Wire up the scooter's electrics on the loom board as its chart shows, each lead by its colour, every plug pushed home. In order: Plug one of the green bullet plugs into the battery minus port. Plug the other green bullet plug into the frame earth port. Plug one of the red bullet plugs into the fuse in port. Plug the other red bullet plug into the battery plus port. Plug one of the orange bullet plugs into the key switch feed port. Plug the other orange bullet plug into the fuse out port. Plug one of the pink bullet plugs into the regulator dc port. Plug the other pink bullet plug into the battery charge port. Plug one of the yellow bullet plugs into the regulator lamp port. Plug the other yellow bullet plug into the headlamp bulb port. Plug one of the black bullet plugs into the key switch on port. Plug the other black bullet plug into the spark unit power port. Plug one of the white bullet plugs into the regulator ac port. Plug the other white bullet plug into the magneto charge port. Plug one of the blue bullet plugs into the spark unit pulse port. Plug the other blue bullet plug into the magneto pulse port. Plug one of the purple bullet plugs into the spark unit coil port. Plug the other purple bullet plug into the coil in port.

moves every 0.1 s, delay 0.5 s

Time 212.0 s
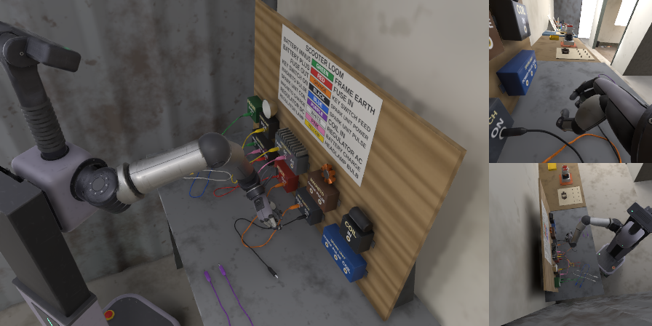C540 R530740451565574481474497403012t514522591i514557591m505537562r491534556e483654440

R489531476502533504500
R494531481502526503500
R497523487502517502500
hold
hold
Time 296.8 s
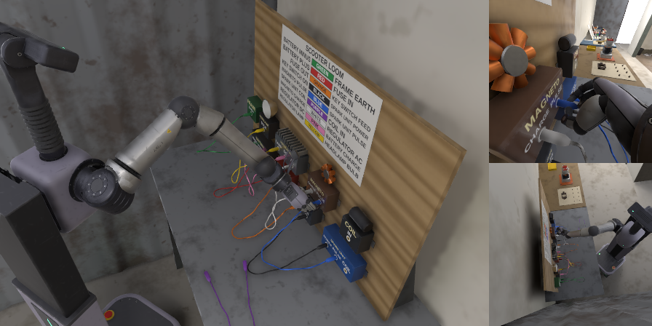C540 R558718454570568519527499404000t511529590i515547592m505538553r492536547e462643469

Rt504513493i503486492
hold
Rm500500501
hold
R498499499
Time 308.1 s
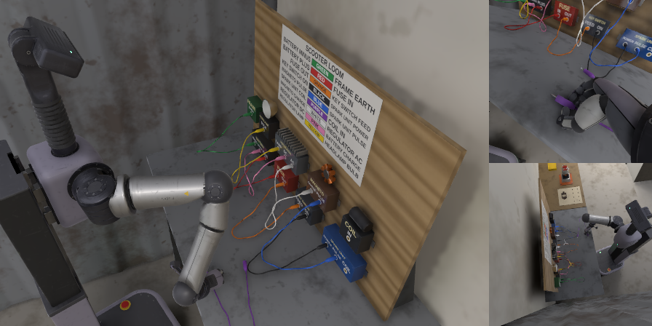C540 R475767421477586546589500546007t515525591i515553591m505536563r492533556e485671424

Rt499501500i500499500r500500499
Rt499505499i500498498m500500498r500500498
Rt500508498i501495497m500500497r500500497
R500495500
R502485500m500500497r500500497
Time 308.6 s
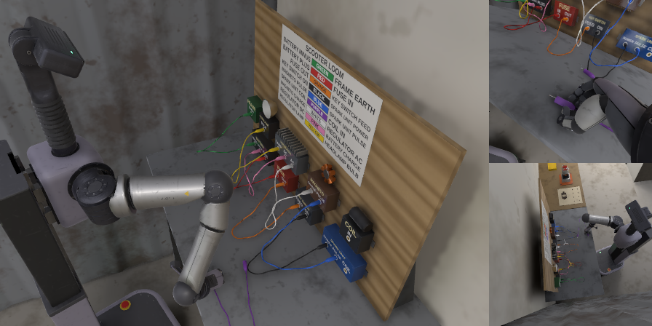C540 R475767421477586546589500546005t515525590i516547591m505536563r492533556e485671424

R507467499m500500497e496473513
R515448496t500503499i500497499r500500498e491458519
R526434493500501500500t500502499i500498499m500500497r500500498e486446522
R537429490500504500500t500503499r500501498e482443521
R546432488498510499500i501496498m500501498e478445520
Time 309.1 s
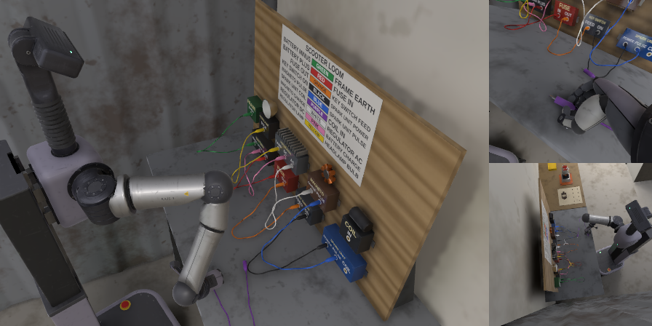C540 R475767421477586546589500546002t515527590i516546591m505536560r492533553e485670424

R551440486495519498500t501505498e475450521
R554450487491526497500i501495497m500501498r500501499e473459527
R553461488486531496500t501506498i501495497r500501498
R552471490482532496500i501494497
R549480492480533497500m500500499
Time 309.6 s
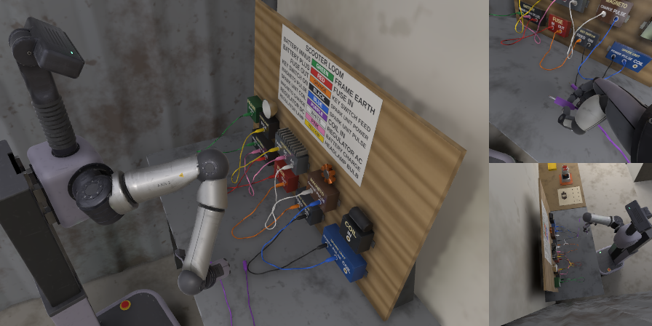C540 R485744418478586546590500543003t515527590i515547592m505537555r492534550e480651432

R548488493480533499500t500507497i501493497r500501499
R547494494481533501500
R549500494484534501500
R550505494488535502500
R551511494495536500500
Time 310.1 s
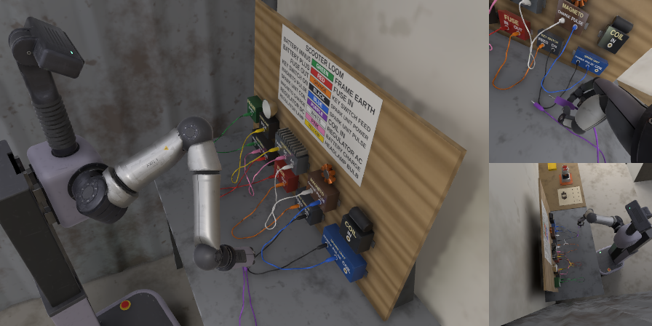C540 R506730413496594534600501507003t515527590i516546591m505538553r492535548e469639445

R551515494502537497500
R551519494508537493500
R550522495512536490500
R549526497513535487500
R548528499513534485500
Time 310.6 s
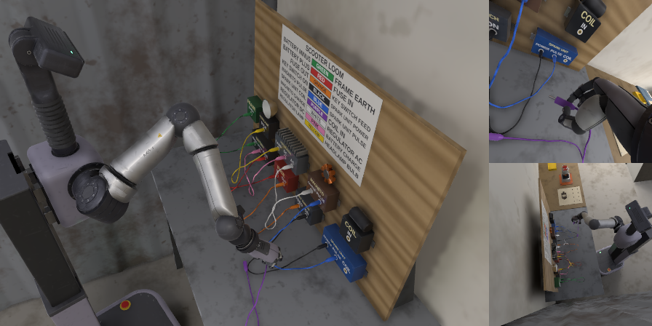C540 R524729410504599516594501467002t514527590i516546592m505538553r492536547e464641455

R549530502512534484500
R550532505509533486500
R548530508506530489500
R541523510503523493500
R530514508502516496500
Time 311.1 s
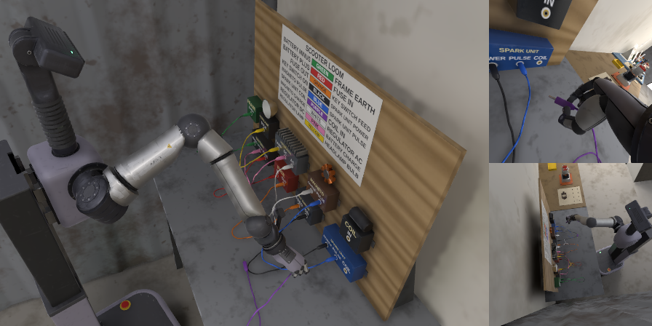C540 R544737408522595521569500427002t514527590i516546592m505538553r492536547e473648447

hold
R507501502
Rt501504498i501495497
R500499501t501503499i501497498m500500501r500500501
Rm500500502r500499502
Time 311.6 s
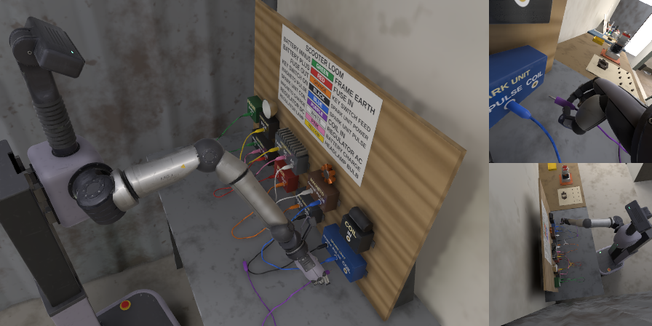C540 R564749411545588516534500406002t514527590i516546592m505538553r492536547e480663441

hold
Rm500500502
hold
R501499499
R504499498
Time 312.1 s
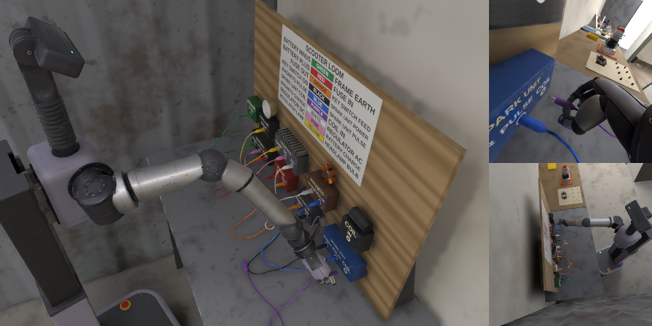C540 R567750411546588515531500405003t515527590i516546592m505538553r492536547e481665439

R506499498500500499500
R507499499
R506499501
R505499502
R504499502
R504498503
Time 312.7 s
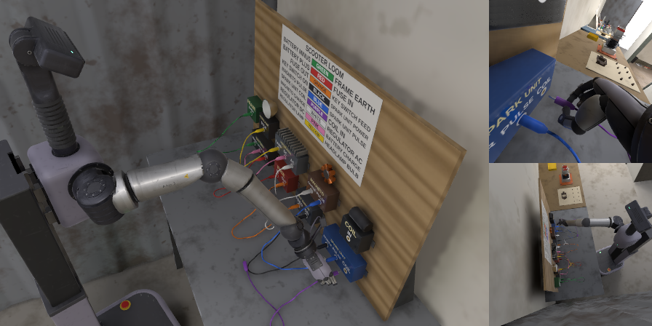C540 R567750411546588515531500405003t515527590i516547592m505538556r492535549e482666438

R503498503
R503498504
R502498503500499499500
hold
Ri500496498r500500501
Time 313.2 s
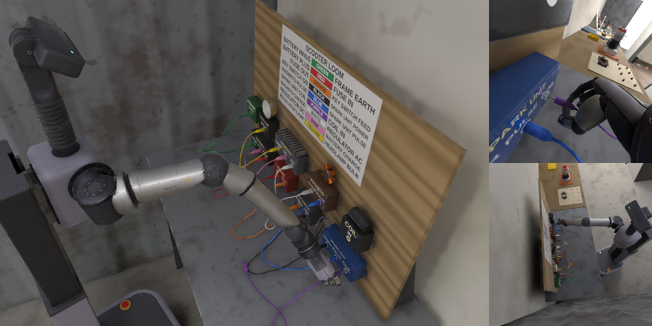C540 R570750411546587515531500405003t515527590i516547592m505538556r492535549e482667436

Rt501504499
R500499501500500500500t501505499i501495498m500500499r500500499
Rt501506498i501494497m500500498
Rr500501498
Rt501507497i501493496m500500498
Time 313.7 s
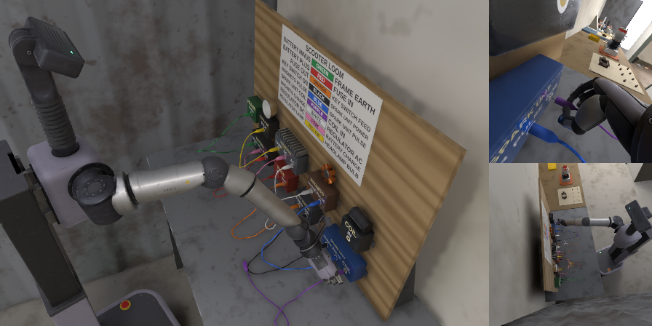C540 R571750412547587515531500405003t515527590i516547591m505538556r492535549e483668436

hold
R500499501501500496500t502513494i502488493m500500501
R500500501504500488500t503520488i504482486m500500501r500499501
R499500500506500480500t504524485i505479483
R499500500508500475500t504522486m500500499r500500499
R500498503508500478500t504520488i504481486
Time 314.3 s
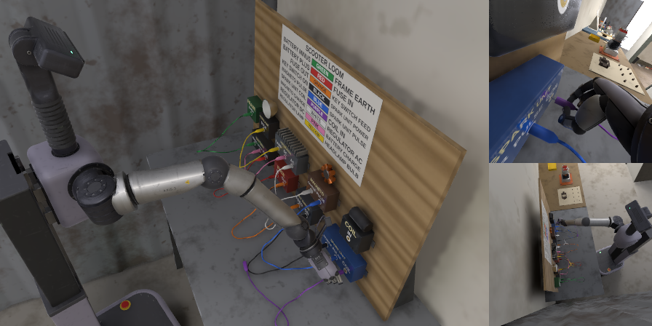C540 R571750412547587515531500405002t514527590i516546591m505538553r492536548e483668436

R502496505506500485500t504517491i504484489m500500498
R504495507t503517490
R505496507t503518490
R506498508t504520488i505481486
R507498508t504522486i505479484
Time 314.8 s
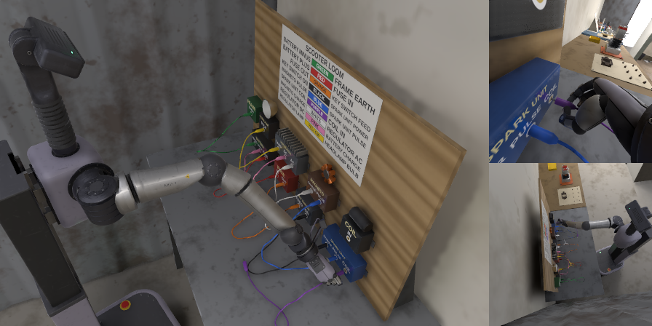C540 R572750412562576520531499405002t514528591i516546592m505538554r492536548e477679449

R508499509500499499500t505524484i506478481m500500501
R509498510t505525483i506477480
R509499510
R508499511
R509499511
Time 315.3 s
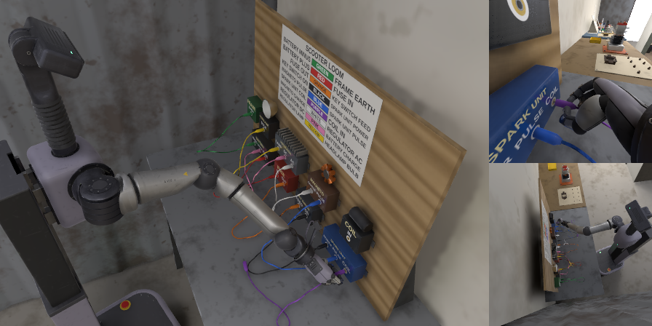C540 R573750413569568523531501405001t513528591i515546593m505538552r492536547e476683451

R509499511
hold
hold
hold
R504499505
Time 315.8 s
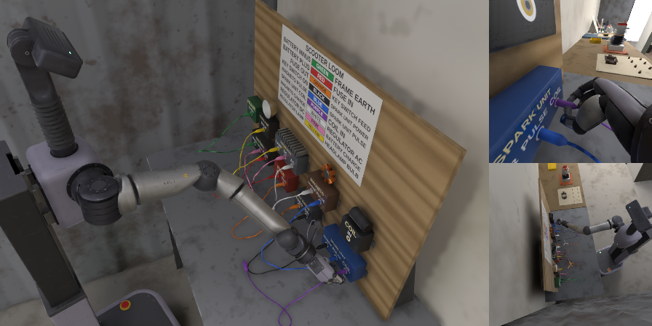C540 R574749414570568522530500405001t512529590i515547593m505538553r492536547e476684450

R500499501
R498498499
R497498498
hold
Ri506475478
hold
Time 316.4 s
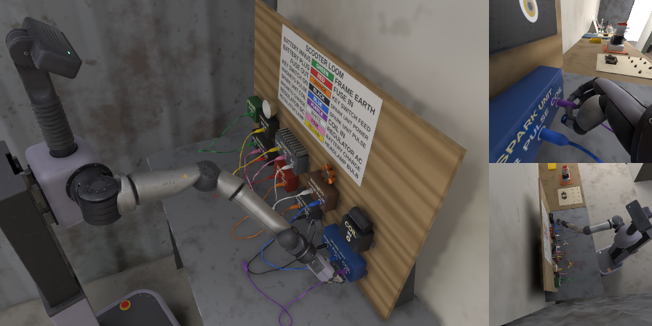C540 R574749414570568523531501405000t511530590i515547593m505538553r492536547e476684450

hold
Ri506476479
Rt505518489i504482486m500500502r500499502
Rt503505498i501497495m500499506r500499504
Rt502494500i499508498r500497506
Rt502492501i499510499r500498507
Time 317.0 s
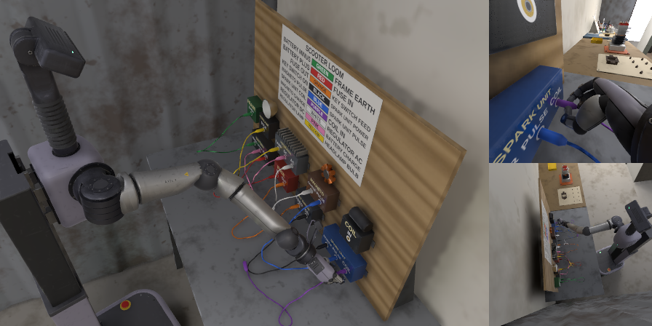C540 R574749413570568523531500405000t512529590i515547593m505538553r492536547e476684451

Rt502492501i499510500m500500502r500499507
Rt501496500i499505500m500500504r500501506
Rt500499499i500501500
R498499500t500501499
R493494498
R486486497499499500500e491498516
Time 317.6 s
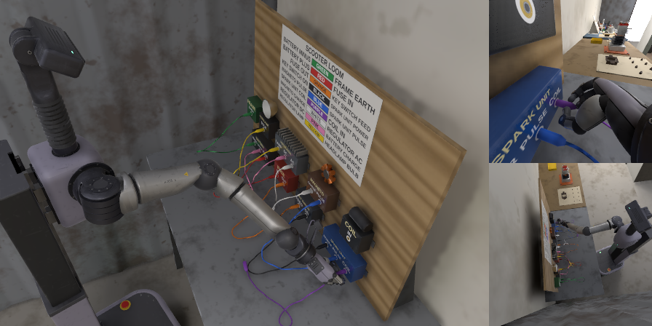C540 R574749413570568523531500405010t514524591i515555591m505536559r492533553e476684451

R475472494499493502500r499500500e483496527
R465459493498486505500r500500498e480493531
R457450493497479507500e478488531
R454447494495474508500r500500498e484482523
R453450495494469509500
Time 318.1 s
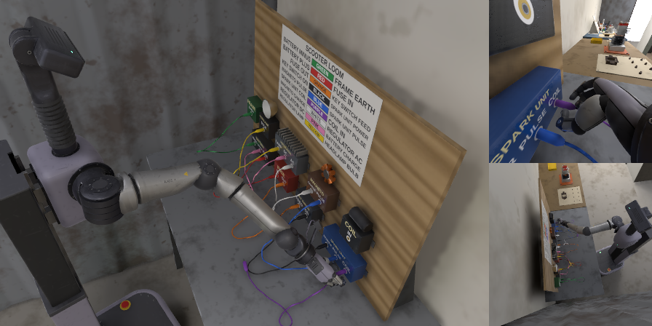C540 R572748413570568523532500405013t514522590i514557591m505536562r492534558e475683453

R453456497493466509500
R453464499491464509500
R454472501490462509500
R455481502489461508500e505499494
R456490502488460508500
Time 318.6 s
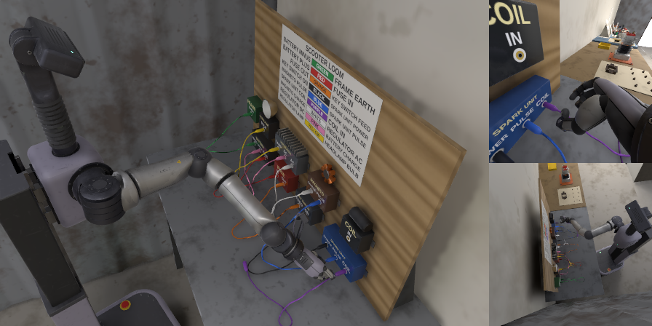C540 R559734411558574535551500414012t514522590i514557591m505536562r492534556e468679463

R457500503487460506500
R459508504487460505500
R460517505487460503500e505519492
R461524506486460502500
R463534507486460501500e502518495
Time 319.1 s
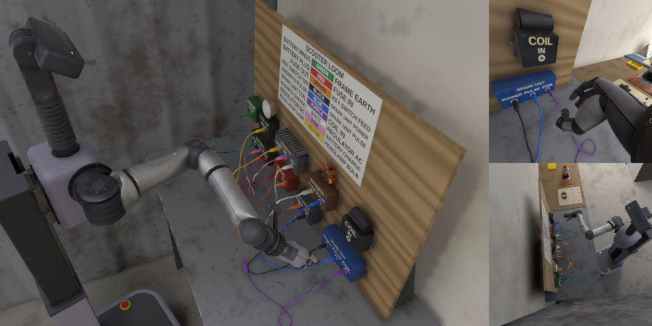C540 R540722411526585546588499452012t514522590i514557591m505536562r491534556e468676463

R465541507486461499500e503510494
R467550507487462498500e505502493
R469555507488463496500e504507493
R475555507489467496500e501515495
R482550506491474496500e500518495
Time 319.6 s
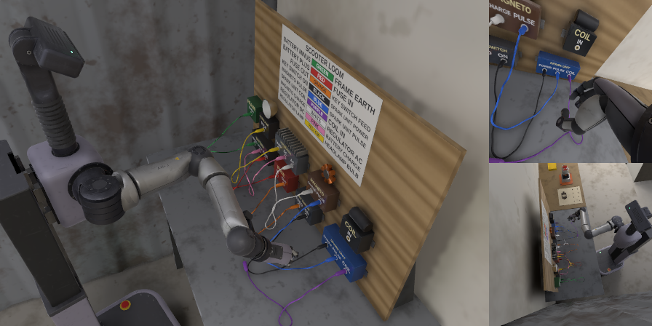C540 R525727412501593537600499498012t514522590i514557591m505536562r491534556e470682460

R489535504494483497500e501512495
Re501507496
hold
R498502500
hold
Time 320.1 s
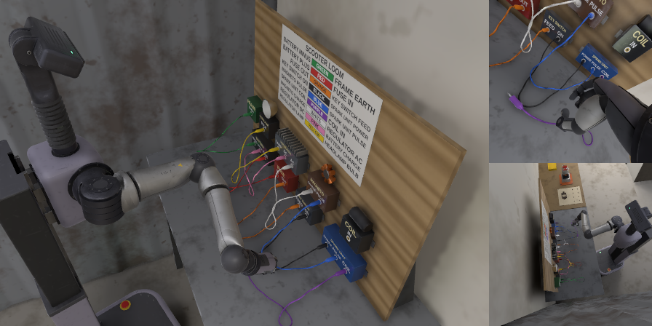C540 R513747414491598519590499544012t514522590i514557591m505536562r491534556e471686458

hold
hold
R498514503500500501500
R496528505501500501500
R496535506
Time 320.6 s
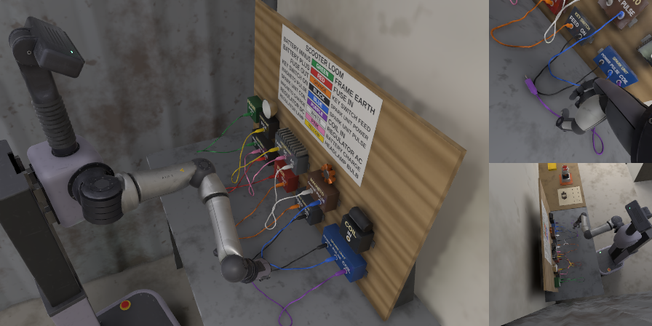C540 R511754414491599514584500554012t514522590i514557591m505536562r491534556e471688457

R496532505
R497524504
R497517503
hold
hold
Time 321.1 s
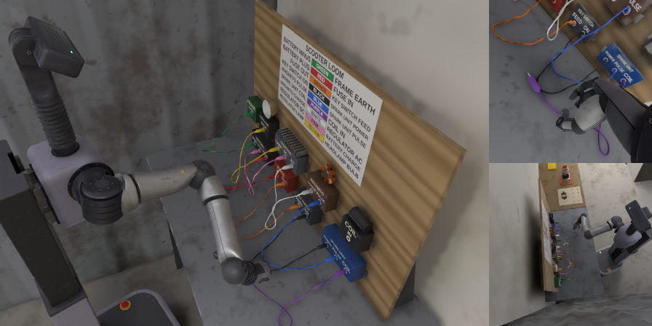C540 R511760415490598515584500554012t514522590i514557591m505536562r491534556e471690456

R499501501
Re498504501
hold
hold
Rt500500501
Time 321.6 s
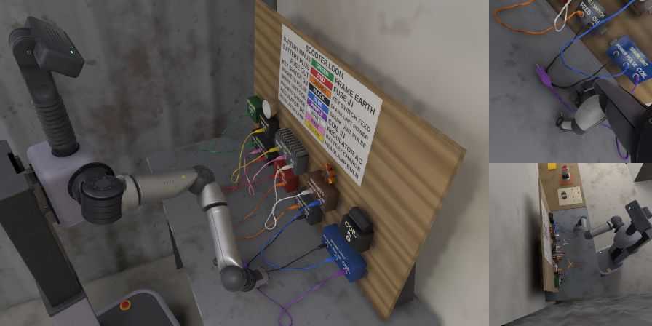C540 R510767416490598515584500554012t514522590i514557591m505536562r491534556e470693456

hold
Rt500504501i500496501
Ri500495500
Rt500504500i500495500
Ri501495500
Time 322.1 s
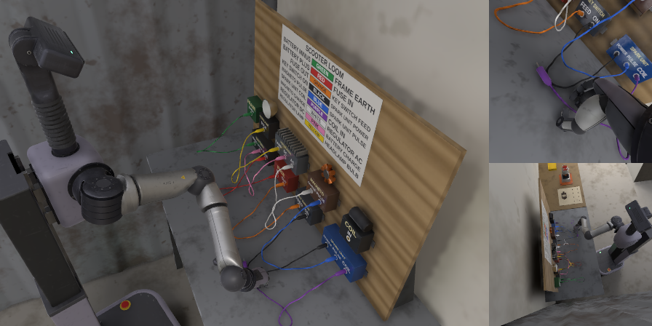C540 R510767416490598515584500554012t514522590i515557591m505536562r491534556e470694456

Ri501495500
Rt500502500i501495500
Rt500502500i500495500
Rt500502500i500495500
Rt500503500i501495500
Rt500504500
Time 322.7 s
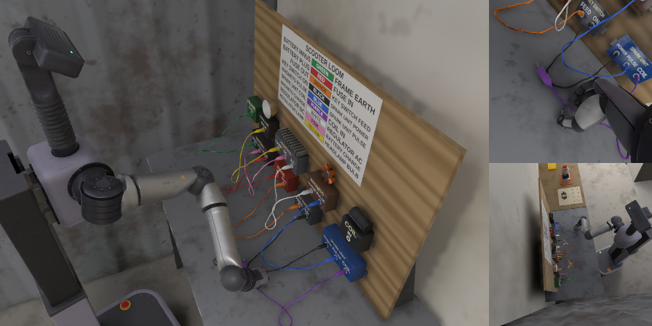C540 R510767416490598515584500554005t515527590i515551592m505536562r491534556e470694456

Rt500504500i501496499
Rt499504500i500495498
Rt499504500
Rt500501500i500498499
Rt500503498i501496497m500500499r500500499
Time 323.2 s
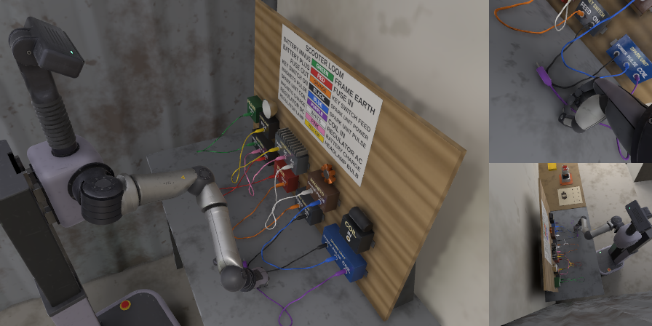C540 R510767416490598515584500554000t515530590i516544592m505536562r491534556e470694456

Rt501506497i502493496m500500497r500500497
Rt501507496i502493495
Rm500500497
Rm500500497r500500498
Rr500500498
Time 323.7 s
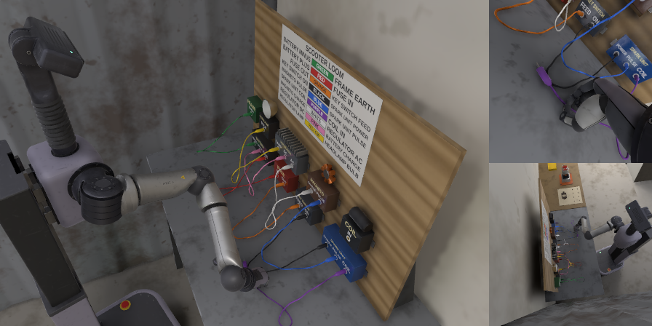C540 R510767416490598515584500554000t515531591i516543592m505536562r491534556e470694456

Rm500500497r500500498
Rr500500498
Rm500500497r500500498
Rr500501498
R499497500m500500498r500501498
R499495499m500501498r500501498
R498495493500504500500
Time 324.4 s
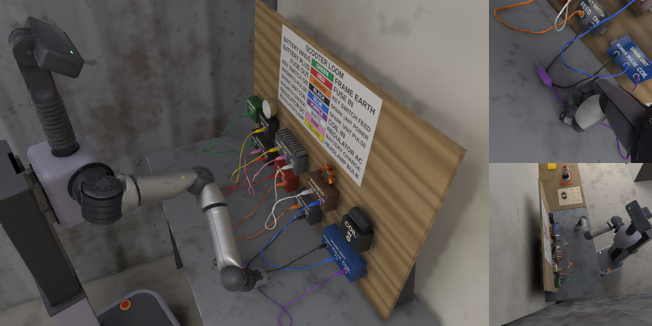C540 R510767416490598515584500554000t515531590i516542592m506537555r491534550e470694456

R497496485500509500500t500506497i501494496r500501499
R495498474500515500500t500504498i501496497
R493498465500521500500t500503499i501496498m500500502r500500501
R491499459499525500500
R488499457499526500500m500499503r500499502e510500483
R488500462500523500500e508502485
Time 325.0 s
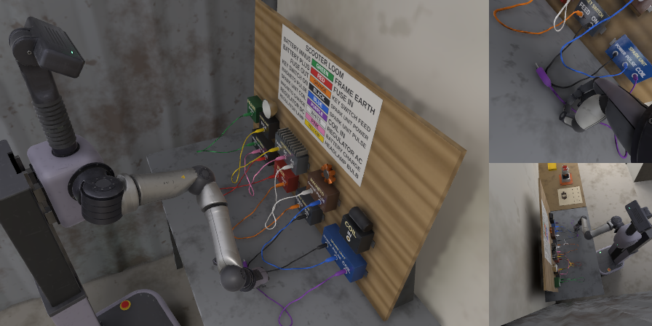C540 R510766415491598515586500552000t515531590i516543592m506538553r491535547e470694456

R488501469500518500500
R492501480500512500500r500500501
hold
hold
hold
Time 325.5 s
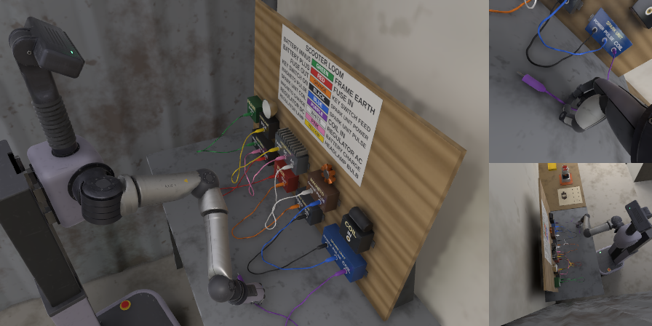C540 R507766400495598517597500524000t515531591i516543592m506537555r491535549e474693450

hold
hold
hold
R499499501t500501499i500501498m500500502r500500501
Rt499495500i498508500m500500505r500499504
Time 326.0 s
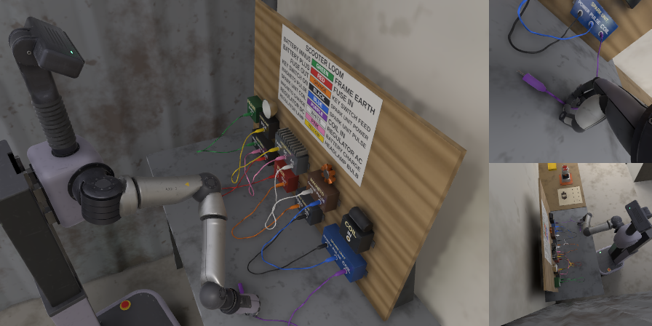C540 R505767395497598518599500514000t515531591i516543592m506537556r491535550e475693448

Rt499492500i498513499m500500505r500499505
Rt499492501i498512500m500500505
Rt500495500m500500502
Rm500500501r500500501
hold
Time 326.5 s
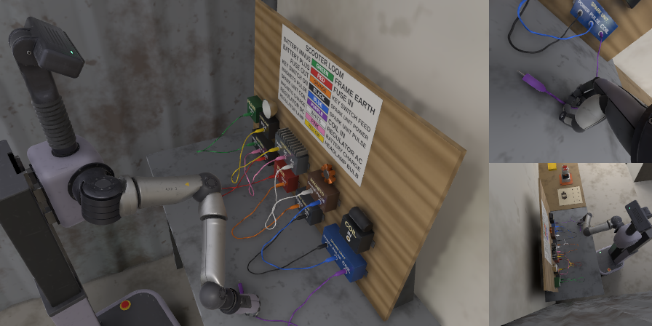C540 R505767395497598518599501514000t515530590i516545591m506536558r491535551e475693448

R499497500
R500488499
R500475497502500500500
R499454496508498500500
R496440498516497500500e520452476
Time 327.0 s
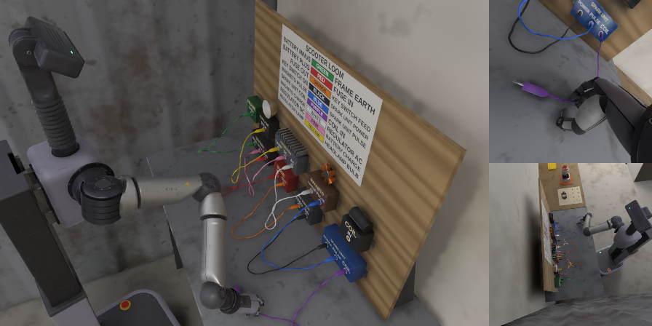C540 R505767395497598518599500514012t515522590i514557592m506536562r491534555e475693448

R493450505526494500500e526442455
R490473513533492501500e525447440
R490504519532492501500e519470438
R493523520526493500500
R496524516516496500500
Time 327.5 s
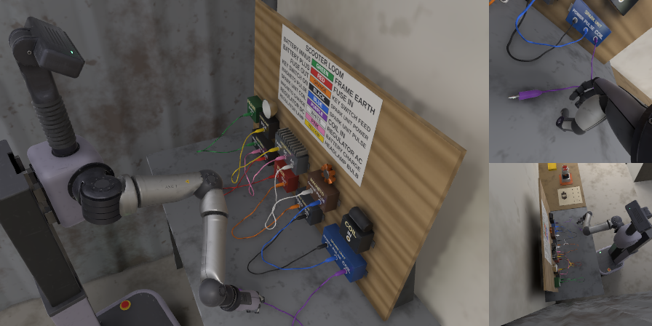C540 R505753395497596526599499516012t515522590i514557592m506536562r491534555e478687446

R498516510
R499506505503499500500
hold
hold
R499500500
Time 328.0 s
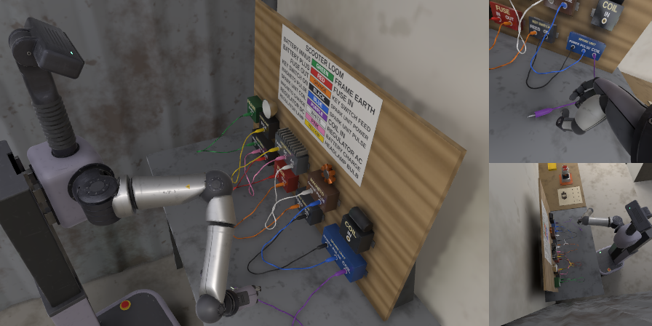C540 R502754401493582556597493523012t515522590i514557592m506536562r491534555e485676427

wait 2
R502494501500493500500e501494495
R506488502500486500500e502489492
R511484503500476500500
R513482503500469500500
R513485503500463500500
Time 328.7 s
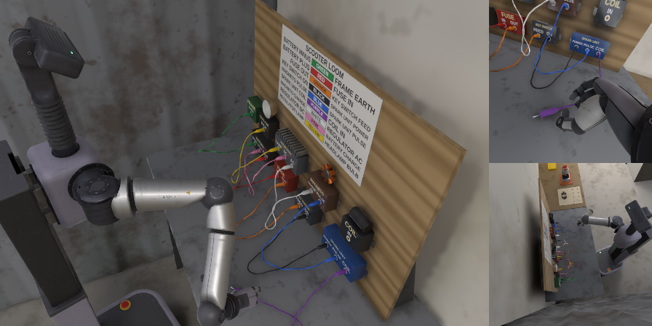C540 R502756402492581558597493523012t515522590i514557592m506536562r491534555e485677425

R512488503500461500500
R510495504500460500500
R507503505500461500500e501491469
R503513506500467500500e500493468
R500520506500474499500
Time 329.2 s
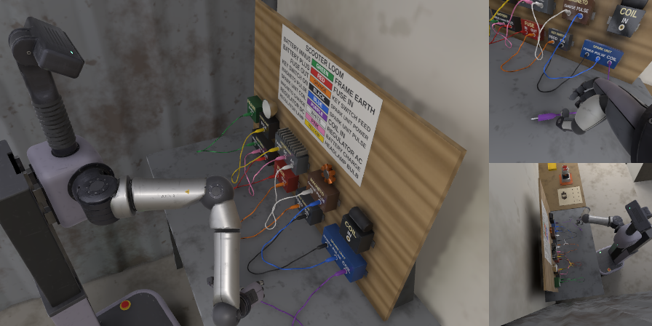C540 R505751403475581554586493551012t515522590i514557592m506536562r491534555e485675423

R498518504500483499500
hold
hold
hold
hold
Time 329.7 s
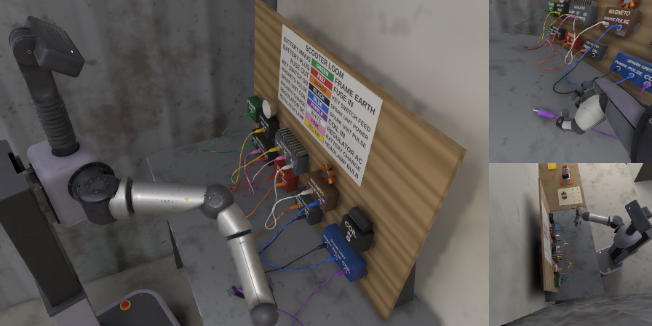C540 R507754404452580535551493586012t515522590i514557592m506536562r491534555e485675415

hold
R489510507499499500500
R480520513499498500500
R478527515
R482527512
R488522507
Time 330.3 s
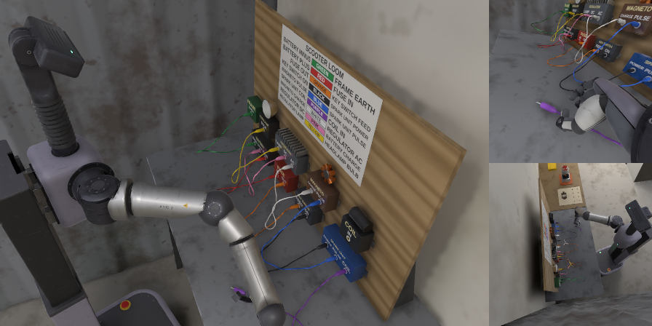C540 R507756405450581532546493589012t515522590i514557592m506536562r491534555e485678413

R493516503
hold
hold
R499501501
Rt499499501
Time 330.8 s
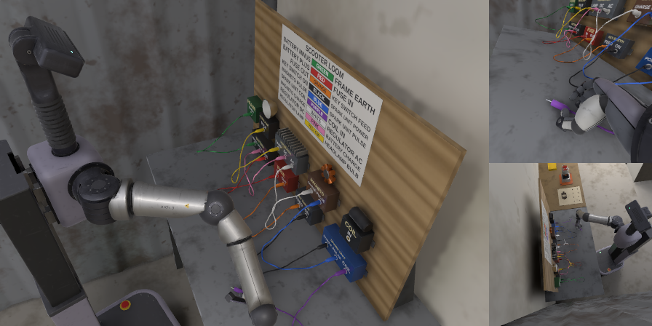C540 R501765409450581531544493589012t515522590i514557592m506536562r491534555e485681416

hold
hold
hold
Rt498499501
hold
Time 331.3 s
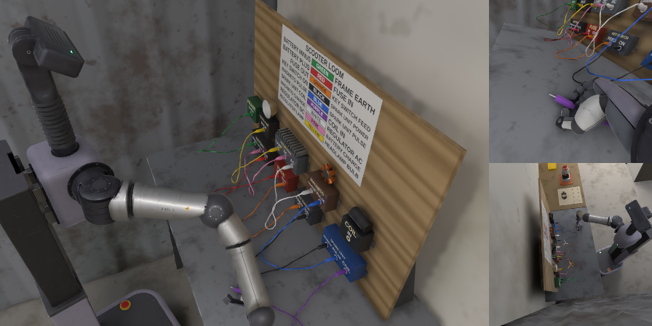C540 R500767409450581531544493589012t515522590i514557592m506536562r491534555e485682416

Rt499504501i500495500
Ri501495500
Ri501495500
Rt499503500i500495500
Ri500495500
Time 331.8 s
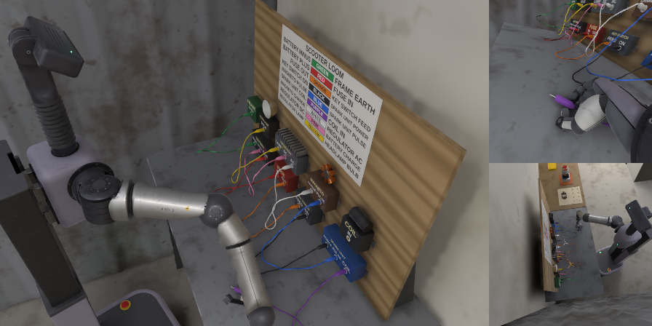C540 R500767409450581531544493589012t515522590i514557592m506536562r491534555e485682416

Rt499502500i501495500
Rt499502500i501495500
Rt499499500i500498499
Rt499503499i500496498m500500499r500500499
Rt500506497i501493496m500500497r500500497
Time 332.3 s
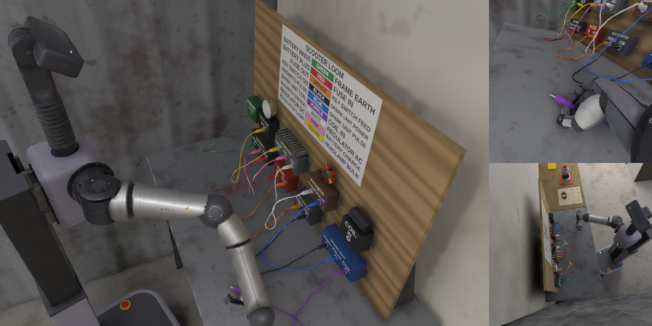C540 R500767409450581531544493589004t516527590i515550592m506536562r491534555e485682416

R500495500t500507497
R501484501m500500497e501491507
R506465500t500506498m500500497r500500498
R513444500t500504499i501496498r500500498
R521430499500505500500t500503499m500500497r500500498e500448501
